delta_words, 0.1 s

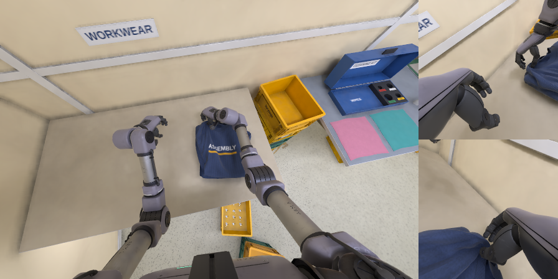R -20 760 416, -17 99 0, -62 -11 78, 19, tips 15 29 124, 22 64 125, 5 64 125, -12 64 122, -32 65 109. L -239 646 306, 11 99 12, -20 14 -97, 47, tips 15 -16 124, 23 -78 125, 5 -78 125, -14 -78 122, -35 -78 110. Base. Camera 834, 0 93 36, 100 0 0

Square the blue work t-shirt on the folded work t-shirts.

R left 2 up 1 away 2 open 4t500498500i500502500m500502500r500502500l499503500 L open 1t500500500i500500500m500500500r500500500l500500500 B500500500
